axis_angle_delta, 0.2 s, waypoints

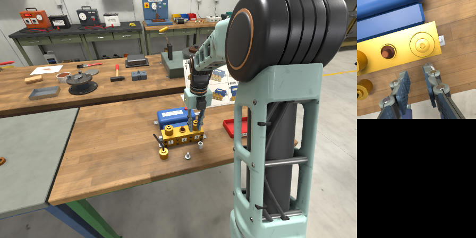R 514 42 1001, 0 0 -100, 22 -98 0, 26. Base. Camera 4 132 1487, 76 -2 -65, -3 -100 0

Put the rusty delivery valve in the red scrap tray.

position: 1.5 2.3 1.0; rotation: 0.34 0.94 -0.04 0.2
base: 0.0 0.0 0.0
